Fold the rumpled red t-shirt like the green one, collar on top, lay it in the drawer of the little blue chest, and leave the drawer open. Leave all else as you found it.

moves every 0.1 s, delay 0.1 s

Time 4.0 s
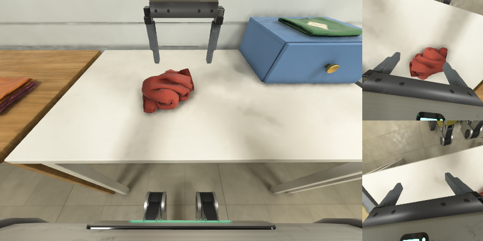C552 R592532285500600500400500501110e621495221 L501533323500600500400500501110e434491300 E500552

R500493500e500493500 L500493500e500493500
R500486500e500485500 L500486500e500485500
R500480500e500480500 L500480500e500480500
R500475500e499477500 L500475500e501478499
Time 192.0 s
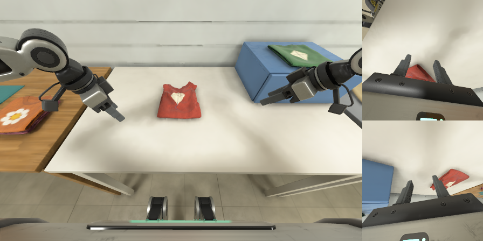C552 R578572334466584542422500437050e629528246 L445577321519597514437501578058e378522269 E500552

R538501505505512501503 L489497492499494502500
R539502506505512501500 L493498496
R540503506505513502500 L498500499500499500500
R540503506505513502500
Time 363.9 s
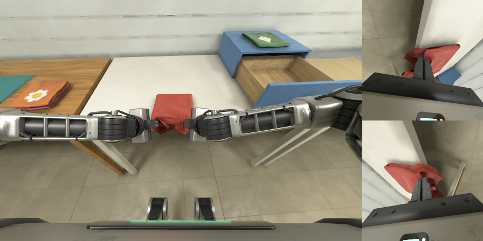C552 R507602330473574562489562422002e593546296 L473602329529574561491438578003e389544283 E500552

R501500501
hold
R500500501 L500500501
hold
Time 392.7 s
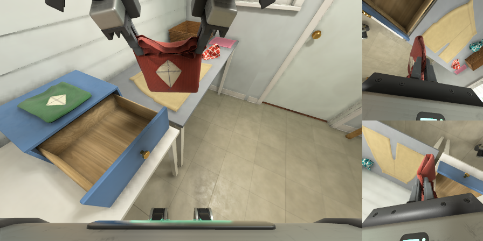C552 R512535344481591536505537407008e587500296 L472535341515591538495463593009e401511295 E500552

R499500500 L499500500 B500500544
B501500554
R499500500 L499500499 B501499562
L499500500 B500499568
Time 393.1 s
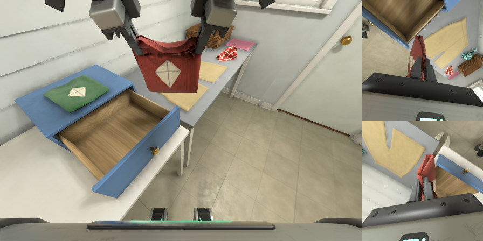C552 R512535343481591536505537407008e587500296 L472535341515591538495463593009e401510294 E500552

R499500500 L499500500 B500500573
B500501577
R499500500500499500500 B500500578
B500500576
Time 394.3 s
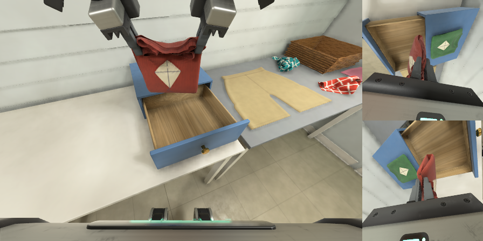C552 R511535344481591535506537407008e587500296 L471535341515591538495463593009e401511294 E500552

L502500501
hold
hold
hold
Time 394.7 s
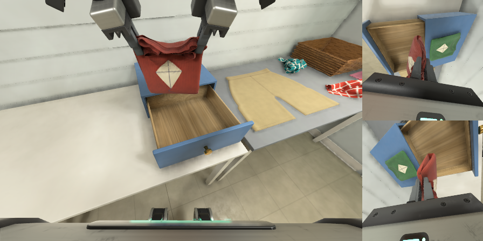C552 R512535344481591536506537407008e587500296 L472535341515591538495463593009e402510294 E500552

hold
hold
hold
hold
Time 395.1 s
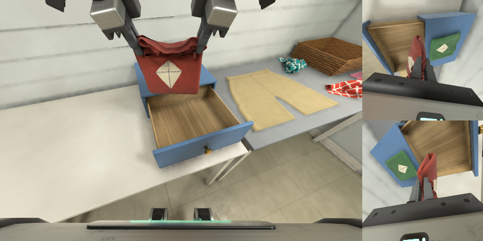C552 R512535344481591536506537407008e587500296 L472535341515591538495463593009e402510295 E500552

R503502498499499500500 L503502497499499500500
R507505497498498499500 L507505494498498500500
R510507496497497499500 L511508492497497500500
R512508495497497499500 L512508490497497500500
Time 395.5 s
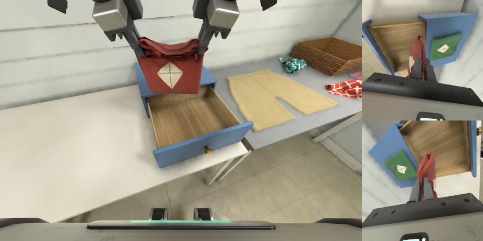C552 R513536343480592534507536407008e588501296 L473536340514592537494464593009e403511295 E500552

R513509493497497499500 L513509489496496500500
R514510493496497498500 L515510488496496500500
R515511493496496498500 L516511487496496499500
R516512492495496498500 L516512486495495499500
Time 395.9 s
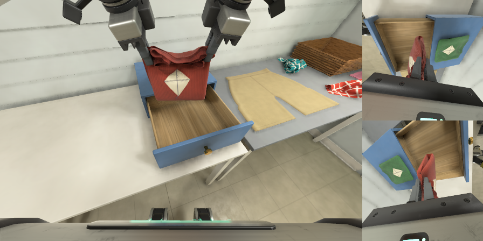C552 R518540340481594529512531406008e593504295 L479540336513594532489469594009e407511298 E500552

R516512492495496499500 L517512485495495500500
R516513492495496499500 L518512485495496500500
R517513492495495498500 L517513486495496499500
R516513492495495498500 L516514487495495499500
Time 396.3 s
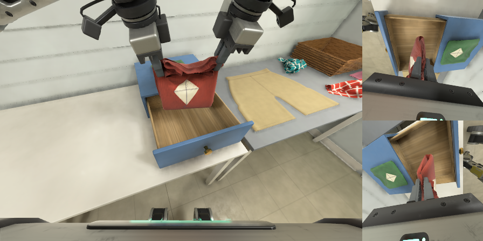C552 R525545337481596521518524405007e598508292 L487545329511596527482476595009e412511301 E500552

R514514492496496498500 L515514487495495500500
R513514493496496498500 L515514487495496500500
R512514494496496498500e507503495 L513514488496496500500
R510515494496497499500 L510514490496496499500
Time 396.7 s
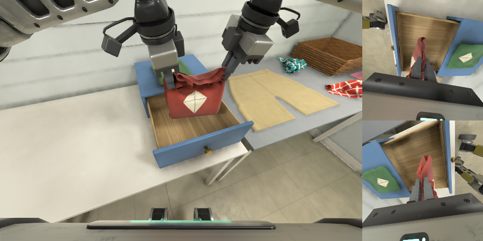C552 R532551334482598513525517405007e602511290 L493551324510597520476483595009e418513304 E500552

R507517495497498499500 L507517492496497499500
R505521496497499498500 L505521494496498500500e503506502
R503524496497499497500 L504524495496499500500e503508502
R503526496497499498500 L504525495496499500500
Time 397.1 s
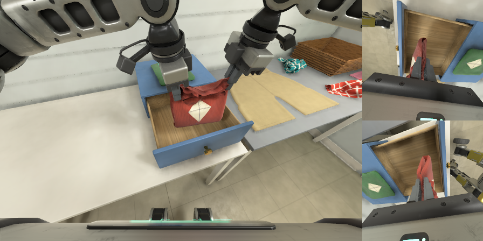C552 R535559331484598508528512405007e604514289 L497559320510598515472488595009e421516305 E500552

R503526497497499498500 L503527495497499500500
R503526497497499498500 L503527495497499500500
R502525497498499498500 L503525496497499500500
R503523497498499498500 L502523496497499500500
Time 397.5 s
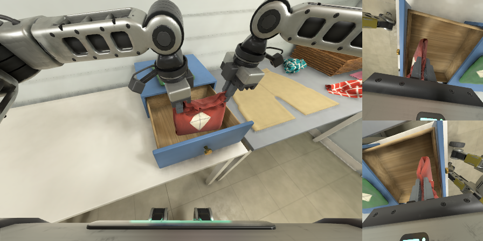C552 R536570330487599503530507405007e605518290 L498570318509599510470493595009e422522306 E500552

R503520498498499499500 L502519497498499500500
R502515498498499499500 L502515498498499500500
R501508499 L501508499
hold
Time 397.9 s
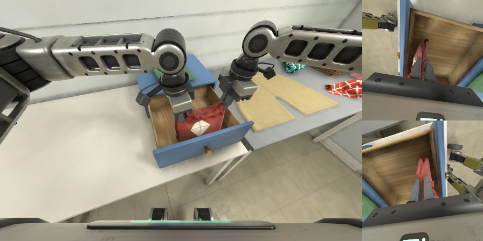C552 R537579329489599500531504405007e605522290 L499579316509599507469496595009e423527307 E500552

hold
hold
hold
hold
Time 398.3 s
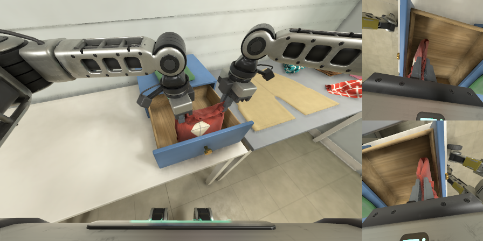C552 R537580329489599500531503405007e604522290 L500580316509599507469496595009e423528307 E500552

R500499499 L500499499
hold
hold
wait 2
R500503501497500500500 L500503501497500498500
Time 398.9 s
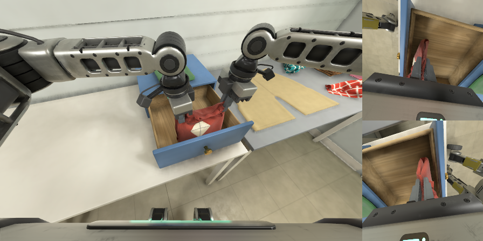C552 R537579328489599500531503405007e604522290 L500579316509599507469496595009e423527307 E500552

R499505503494500499500 L499505503494499497500
R498507504491500499500e489499509 L498507505492499496500
R499508505489500499500 L498509505491500494500
R499509506488500498500 L498510505490500494500
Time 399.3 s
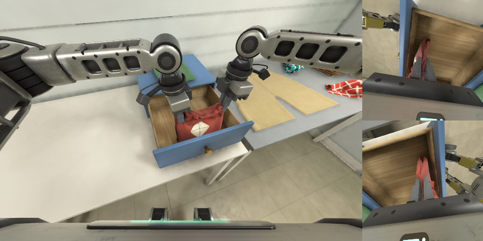C552 R537582330490599490531493405007e602522293 L499582317514599498469506595009e421530306 E500552

R498510506488500498500 L497510506489499494500
R498510506488500499500 L497509506489499494500
R498510507489501499500 L497509507490500494500
R497511509490501498500 L497511509490500494500
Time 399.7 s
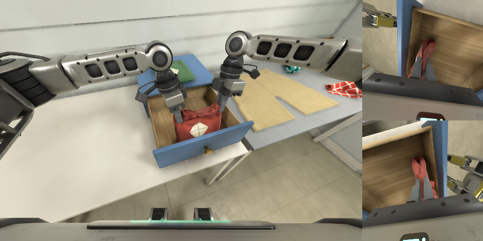C552 R536586332491596472530476408007e594525298 L498586320523596483470524592009e418536305 E500552

R497512511490500497500 L497512511490499495500
R496512513490500497500 L496512512490499496500
R496513513489500497500 L496512512490500496500
R496512513490500497500 L495512513491500496500
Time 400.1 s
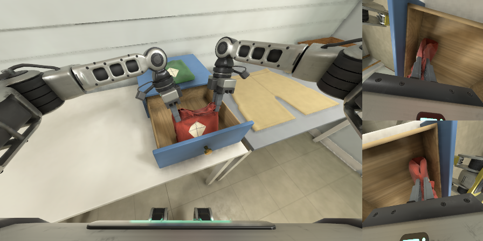C552 R535591338495590458528461413007e583529304 L496591325530590469471540587009e419541304 E500552

R496511512491500497500 L496512513491500497500
R497510511493500497500 L497510510492500498500
R498508509495500498500 L498507508494500498500
R499504504497501499500 L498504505
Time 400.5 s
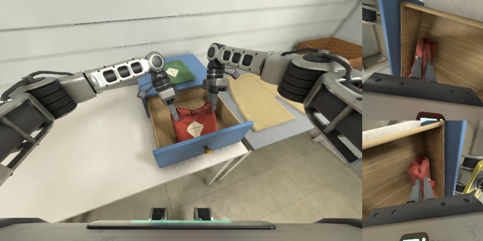C552 R533596342498584446527449419007e566535308 L495596330534584458473552581009e423546304 E500552

hold
hold
hold
R500500501
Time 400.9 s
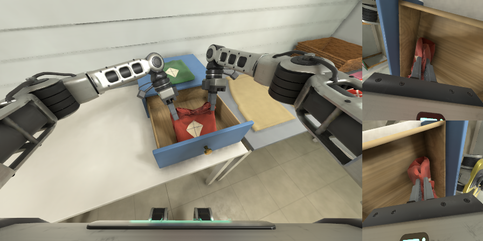C552 R533596343498583445526447419007e562536308 L495596331534583457474553581009e424546305 E500552

hold
hold
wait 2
R499503502501499500500 L499503502501500500500
R498506505503499501500 L498506505503500501500e501498501
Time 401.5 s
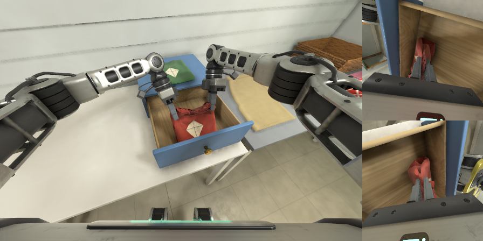C552 R533596343498584445526447419007e562536308 L495596331534584457474552581009e424546305 E500552

R498508508505500501500 L497509508504500502500e501496501
R498510510506500501500 L497510510505500502500
R497512510506500502500 L497512510506501503500
R496512510507500502500 L497512510507501503500
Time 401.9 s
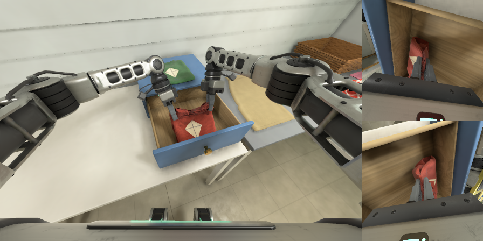C552 R532601347497587452527454415007e561537308 L493601335532587463472546584009e424546305 E500552

R497512511507499502500 L496512510507500503500
R497512510507499502500 L496511510507500503500
R496512509508500502500 L496512509507500503500
R497512509509500501500 L498512508508500503500
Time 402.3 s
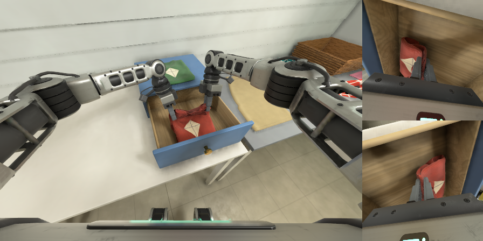C552 R530606351494592461529464411007e561539308 L492606339527592472471535589009e425546305 E500552

R498513508508500502500 L497513508508500503500
R498513507508500502500 L497512508508500503500
R498512508509500502500e511499499 L497512508508500504500
R497511508509500502500 L498511507507500504500
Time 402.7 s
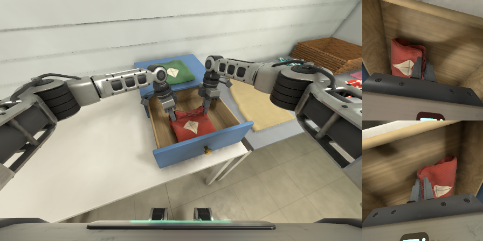C552 R529612355492596473530476408007e565541307 L491611342523596483470523592009e425547305 E500552

R498510507507500502500 L498510506507500503500
R498510505506500502500 L498510505507500503500
R498509505507499501500 L498510505506500503500
R499509505507500501500 L499509505505500503500
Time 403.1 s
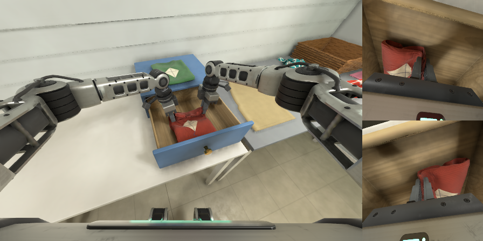C552 R528616357489598483531487406007e568541307 L490616345518598493469512594009e425547304 E500552

R499508504505500501500 L499508504505500502500
R499507503504500501500 L499507503504500502500
L498504502
R500502501501500500500 L499501501501500501500
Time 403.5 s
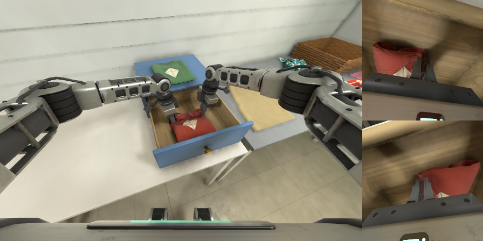C552 R528619359488599490531494405007e570542306 L490619346515599499469506595009e425548305 E500552

R500501501 L500501501
hold
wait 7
R500501502502500501500 L499501502502500500500
R499501503504500501500 L498501503504500501500
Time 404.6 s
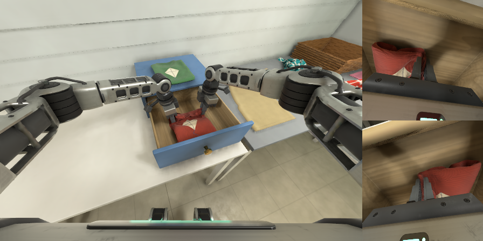C552 R528619359488599491531495405007e570542306 L490619347515599499469505595009e426548305 E500552

R499501505505500501500 L498501504505500502500
R498501506506500502500 L498501506506500502500
R498501506507500502500 L498501507507500503500
R498501506508500502500 L498501507508500503500
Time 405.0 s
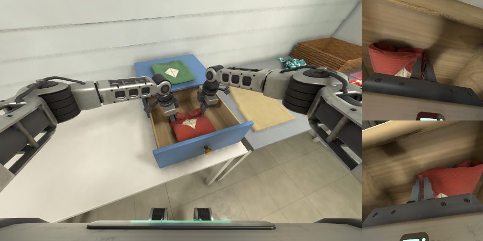C552 R527619361486599497531502405007e573542306 L489619348513599506469499595009e425548304 E500552

R498501507508500503500 L498501506508500503500e499495501
R498501507508500503500 L497501507508500503500e499495501
R498501506507500502500 L497501506507500503500e500497501
R499501506506500502500 L498501506506500502500
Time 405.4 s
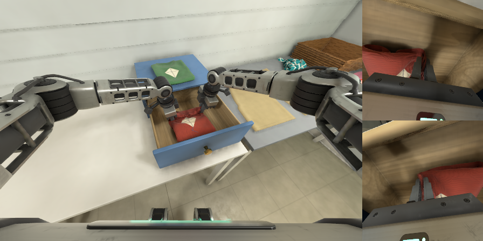C552 R526619363483598508531513406007e577542305 L488619351509598517469486594009e424546305 E500552

R499501505506500502500 L498501505506500502500
R499501504505500502500 L499501504505500502500
hold
L500501501
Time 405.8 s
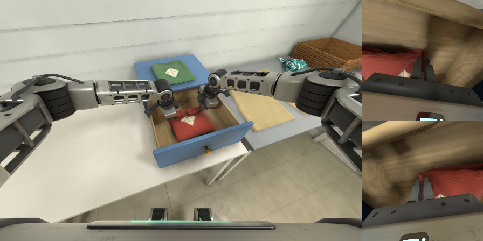C552 R526619365480597516530522407007e579542304 L487619353507597525470478593009e424546305 E500552

hold
hold
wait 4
R500501500500500499506 L500501500500500500510
R500501500500500499513 L500500500500500500512
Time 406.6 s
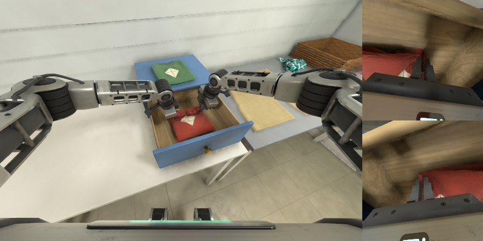C552 R526619365480597517530522407009e580542304 L487619353506596526470478593009e424546305 E500552

R500500500 L500499500500500501500
R500498500501500500510 L500498499500500501509
R500497499501500499500 L501498499500500501500
R500498499 L500498500500499501500
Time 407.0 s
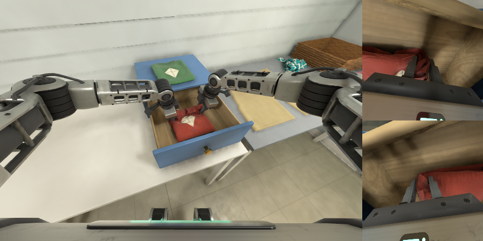C552 R526619365481597517530523407030e580542304 L487619353506597525470477593030e424546305 E500552

R499497501501500499500 L500496501501499502500
R499495503503500500500 L500495503502500502500
R498494504504500500500e501493501 L500494504503500502500
R498493504504501500500 L499494505503500503500
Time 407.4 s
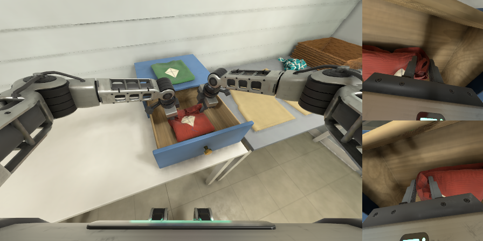C552 R525617366482596520530525408030e580540304 L487617353503596527470475592030e425545305 E500552

R497493505505501500500 L499494505503500503500
R498496505505501500500 L499495505504499503500
R497497506505500500500 L499497506505499503500
R496498507506500501500 L498498508505500503500
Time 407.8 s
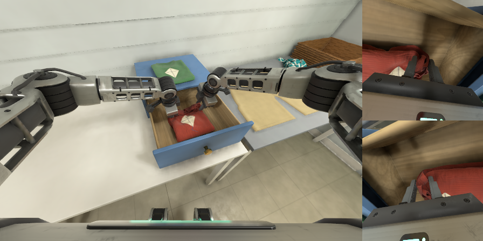C552 R524615368482595527529531410031e581538304 L487615356498594533470468590030e426543306 E500552

R496499508507501501500 L498499509506500503500
R497499509508501501500 L498499510507499503500
R496499509507500501500 L498499509507499503500
R496500508507500501500 L498499509506500503500
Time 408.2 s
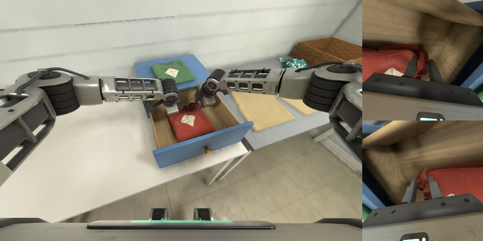C552 R523614372481591537528541413030e581538304 L486614360494591541471459587030e427543306 E500552

R496500507506500501500 L498499507505500503500
R497499505504500501500 L498499506504499503500
hold
R499500501501500500500 L500500501501500500500
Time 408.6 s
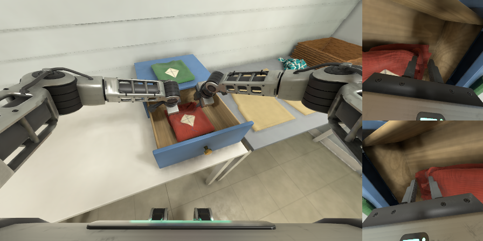C552 R521614374480588544527548417030e581539304 L485614363490587547473452583030e429543307 E500552

hold
hold
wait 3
R501495498499500500496 L500496499499500500497
R502491496498500500493 L501491497498500499494
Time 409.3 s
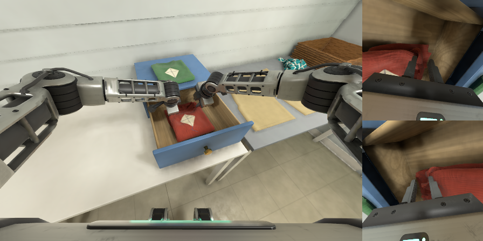C552 R521614374480587544528548417030e580539304 L485614363490587548473451583030e429543307 E500552

R502487496497500500500 L502487495497500498500
R502486495496500499497 L502486494496501498496
R503487494495500499500 L502487493496501498500e496490501
R503489492495500499496 L503489492496500498497
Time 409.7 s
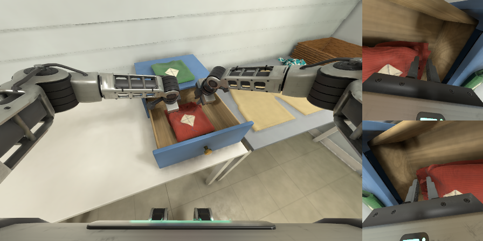C552 R522609372481589540528545415020e582536304 L486609361492589544472456585020e427541307 E500552

R503493489494500499500e504491499 L504493490494500498500
R504497485492499498497e502492500 L505497486492500497497
R506498483491500497500 L505499483491500497500
R506499481490500497497 L506499481490500497496
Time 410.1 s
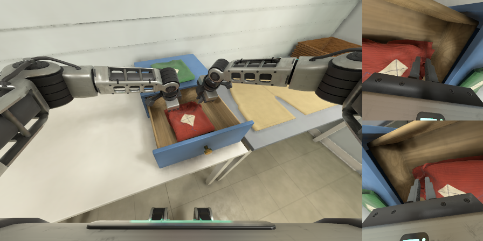C552 R523605368482593532529536411013e584532303 L488605356496593536471464589014e426538307 E500552

R507500480489500496500 L507500479489500496500
R507499479489500496500 L508499479489500496500
R507499478489500496500 L508499478489500496500
R507499478488500496496 L508499478489500496500
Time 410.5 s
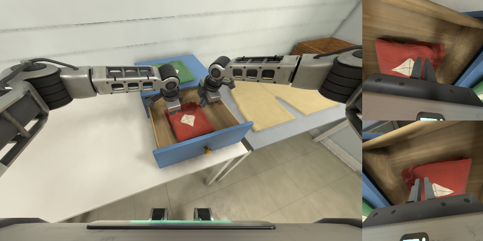C552 R526605359487598517530520407010e584531303 L490605347501598521469480593010e425539307 E500552

R507499478488500496500 L507500478489500497500
R507500479489500497495 L507499479489500497491
R507500480490500497500 L507499480489500497500
R506500481491500497500e499496501 L507500481490500497500
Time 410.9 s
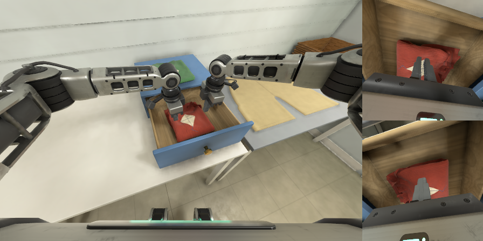C552 R529605349493600500531502405000e585531303 L494605338506600505469497595000e425541306 E500552

R505503483492500497500 L506504484492500497500
R504507485493500497500 L505507485493500498500e502504500
R505511486493500496500 L504510486493500499500
R505512487494500497500 L504512487493500499500
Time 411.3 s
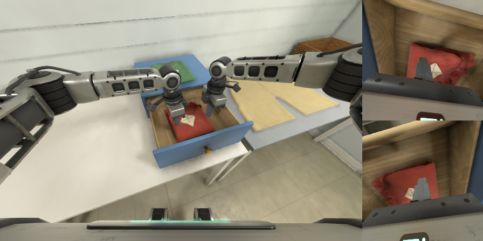C552 R532606342497599488531489405000e585530303 L496606330510599492469511594000e425543306 E500552

R503513489495500498500 L504513489494500499500
R503513491495500498500 L503513491495500499500
R502514495 L501515495497500499500
R501516498499500499500 L500516498
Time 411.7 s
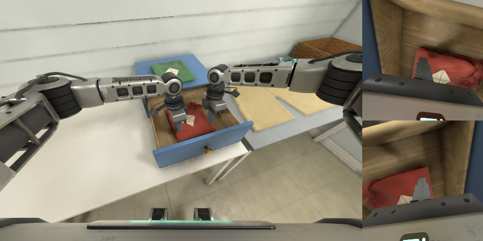C552 R533611337501598479530480407000e584533303 L498611325511598483469520593000e427546305 E500552

R500517499499500499500 L501516499499500500500
R500516499 L500516500
R500514500 L500514500
R501511499 L500511499500500499500
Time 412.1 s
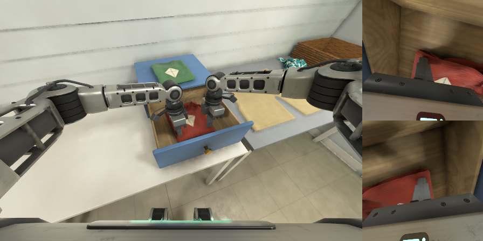C552 R534618336502597477530478407000e582537304 L498618325511597481469522593000e428550304 E500552

R501506498 L501506498
R501502497 L501502497
R502501496 L502500495
R502500495 L502500494
